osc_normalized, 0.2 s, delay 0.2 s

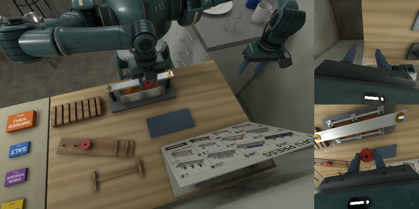R 362 -53 189, 1 -1 -100, -2 100 -1, 38. L 409 351 182, 1 1 -100, -26 -97 -1, 54. Base. Camera 692 -110 669, -44 12 -89, 28 96 -1

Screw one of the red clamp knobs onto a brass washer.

[-0.155, 0.261, -0.007, 0.001, -0.004, -0.016, 0.49, 0.000, 0.000, 0.000, 0.000, 0.000, 0.000, 0.03, 0.000, 0.000, 0.000]
